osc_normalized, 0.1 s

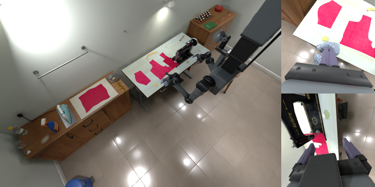R 429 -258 185, 53 0 -85, -85 -4 -53, 94. L 470 276 159, 56 18 -81, 31 -95 0, 3. Base. Camera -134 1110 1604, 39 -28 -88, -63 -78 -3

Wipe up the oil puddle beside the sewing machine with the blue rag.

[0.000, 0.000, 0.000, 0.000, 0.000, 0.000, -1.00, 0.000, 0.000, 0.000, 0.000, 0.000, 0.000, 1.00, -0.030, -0.203, 0.000]
